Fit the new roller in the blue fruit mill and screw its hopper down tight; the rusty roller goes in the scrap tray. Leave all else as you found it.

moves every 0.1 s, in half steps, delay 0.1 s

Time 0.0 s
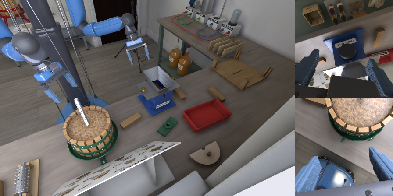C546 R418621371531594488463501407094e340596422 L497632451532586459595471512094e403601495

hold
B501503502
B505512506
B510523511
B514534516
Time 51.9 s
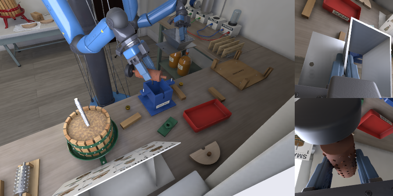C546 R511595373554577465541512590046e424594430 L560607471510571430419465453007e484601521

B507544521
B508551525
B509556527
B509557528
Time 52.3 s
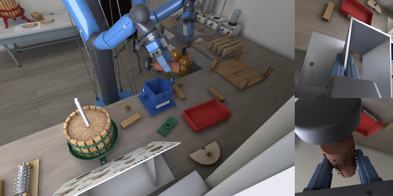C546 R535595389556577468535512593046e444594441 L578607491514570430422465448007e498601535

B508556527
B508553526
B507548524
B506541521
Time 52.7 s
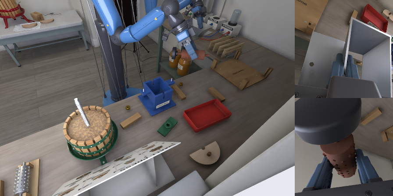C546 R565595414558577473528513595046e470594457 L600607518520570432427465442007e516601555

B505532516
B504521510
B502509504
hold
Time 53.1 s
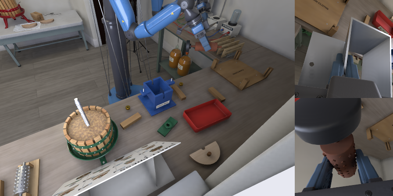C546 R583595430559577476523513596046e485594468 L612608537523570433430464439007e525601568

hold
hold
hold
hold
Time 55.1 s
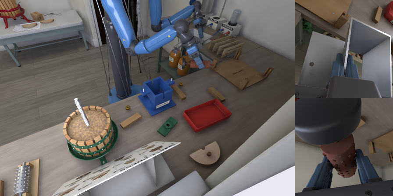C546 R581622429560577476523513597046e484620468 L611634536523570433430465438007e524626568

R498538500e500540500 L498536500e500540500
R496536500e502540500 L498536500e502540500
R498534500e502540500 L498534502e502540500
R498534500e502540500 L498536502e502540500
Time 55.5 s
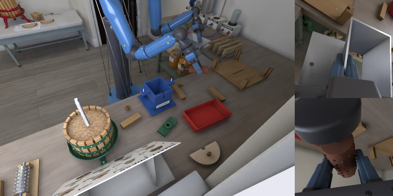C546 R581631429560577476523513597046e484629468 L610643536523570433430465438007e524635568

R498536500e500540500 L498538502e500540500
R498534500e502538500 L498534500e502540500
R498526502e506538497 L498524500e506540501
R498512502e506526497 L498512500e506528501
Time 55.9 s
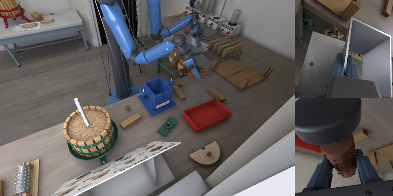C546 R581640429560577476523513597046e484638468 L610652536523570433430465438007e524644568

hold
R498496500
hold
hold
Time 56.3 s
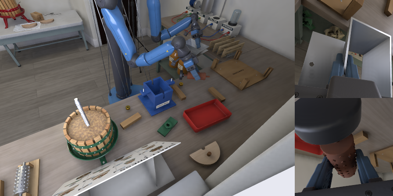C546 R582642429560577476523513597046e485641468 L611654536523570433430465438007e525648568

hold
R506504479498492502500
R515508454496482504500
R524514425495470509500
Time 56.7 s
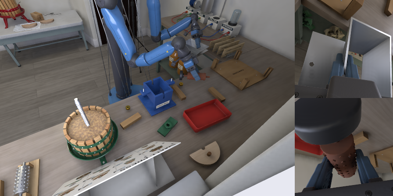C546 R582642427560577477520513597046e485640467 L610654536523570433430465438007e525648568

R530520404493462511500
R533522394493458511500
R533520396493458511500
R532518402495460509500
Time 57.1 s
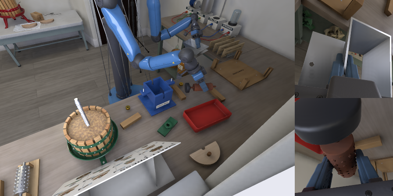C546 R589647408558581490492518598046e494633454 L610654536523570433430465438007e525648568

R529516410495462509500 L498498502
R522512425497468506500
R516506444498476504500
R507502469498486502500
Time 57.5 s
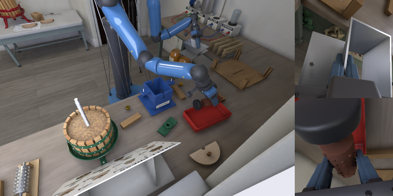C546 R596652388554584504464519591046e504617437 L611654536523570433430465438007e525648568

hold
R498496500
hold
hold
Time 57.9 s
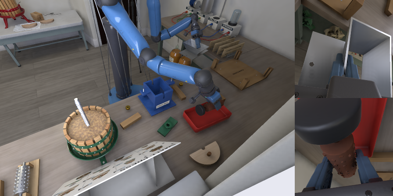C546 R597653384553584507458519589046e506612433 L610654536523570433430465438007e525648568

R498512502
R498530502498500502500
R500552504
R500568502
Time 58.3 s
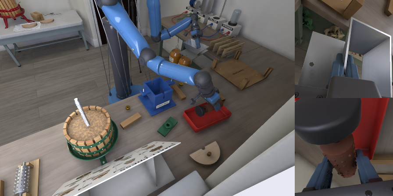C546 R597656384553585507458519589046e506612433 L610654536523570433430465438007e525648568

R498564502
R498548500500500500512
R498524500
hold
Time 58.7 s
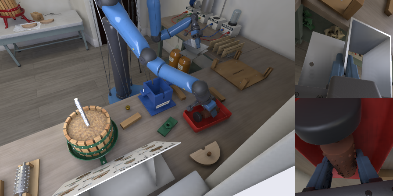C546 R597670384552585507458519589046e506612433 L611654536523570433430465438007e525648568

R498496500
hold
hold
hold
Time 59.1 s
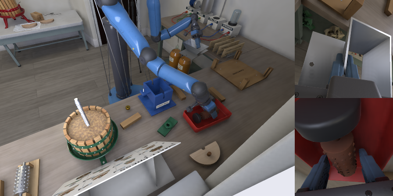C546 R597671384553585507458519589058e506611433 L610654536523570433430465438007e525648568

R498484500
R498460500
R492434505500504500500
R483414510500508500500
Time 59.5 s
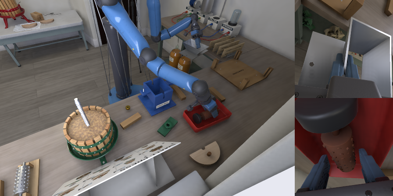C546 R597667384552585507458519589058e506612433 L610654536523570433430465438007e525648568

R465414516498516500500
R448426524498524500500
R435434531498530500500
R427432536496536498500
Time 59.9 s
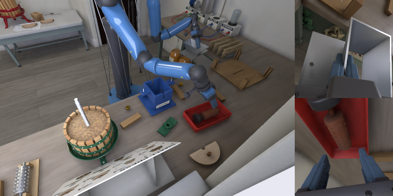C546 R590649388553585499469520593058e501621439 L610654536523570433430465438007e525648568

R418434541496540496500
R412442544497542492500
R408450544497544490500
R408462544497544490500
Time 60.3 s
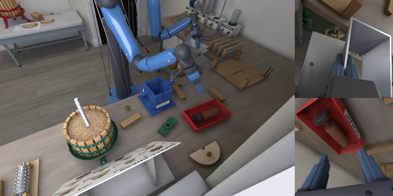C546 R572635396553583481498524597058e491633449 L610654536523570433430465438007e525648568

R418472539497538488500
R439480529497528490500
R462488518497518494500
R483496508500508498500
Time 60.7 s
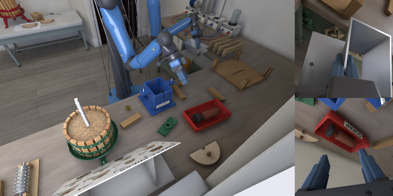C546 R555628404552577464527525593058e481640459 L610654536523570433430465438007e525648568

hold
hold
hold
B500498499
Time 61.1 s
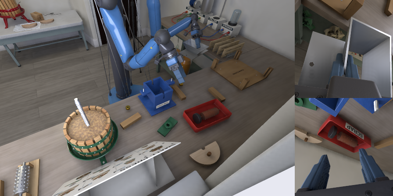C546 R553627405551577462531525592058e480641460 L610654536523570433430465438007e525648568

B499492496
B497483491
B494472486
B492462481
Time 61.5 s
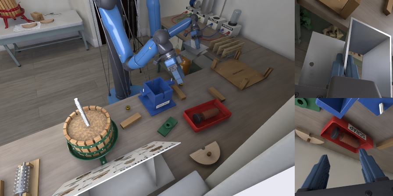C546 R550627403550577461532526591058e476641458 L609654532522570432429464440007e523648565

B491455477
B491451475
B490448474
B490447473
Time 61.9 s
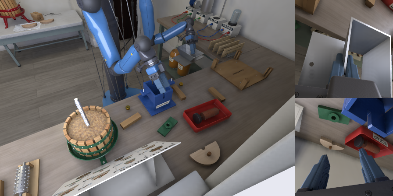C546 R525627384548577458538525589058e456641444 L593654509518570431425465444007e510648549

B490449473
B490453475
B491457478
B493464481
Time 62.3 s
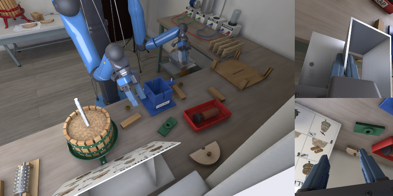C546 R495628364544577454545525586058e431641430 L572654484512570430421465450007e494648530

B495473485
B497483491
B499493496
hold
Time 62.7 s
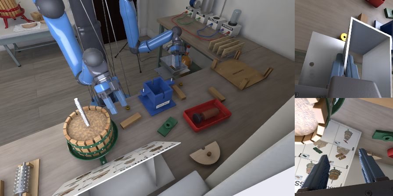C546 R477628354543577452549525584058e417641423 L560653470509571430418465454007e484648520

hold
hold
hold
hold
